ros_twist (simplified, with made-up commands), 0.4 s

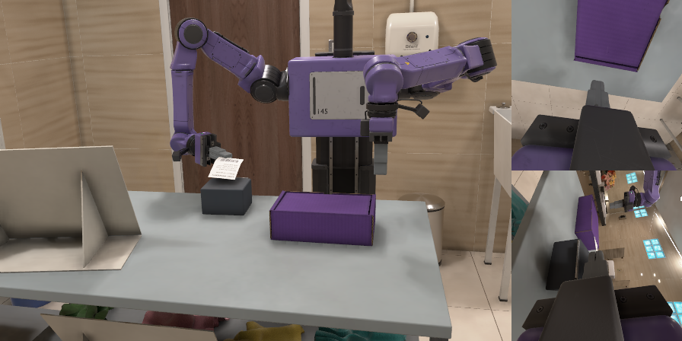R 309 -331 126, 57 81 -11, 6 9 99, 0. L 578 105 168, 2 0 -100, -100 6 -2, 0. Base. Camera 1769 61 493, -94 -20 -26, -19 98 -4

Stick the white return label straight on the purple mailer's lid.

right_twist: {linear: {x: 0.019, y: 0.014, z: 0.011}, angular: {x: 0.00, y: 0.00, z: 0.00}}
right_gripper: {position: 0.000}
left_twist: {linear: {x: 0.000, y: 0.000, z: 0.000}, angular: {x: 0.00, y: 0.00, z: 0.00}}
left_gripper: {position: 0.000}
cmd_vel: {linear: {x: 0.000, y: 0.000}, angular: {z: 0.000}}
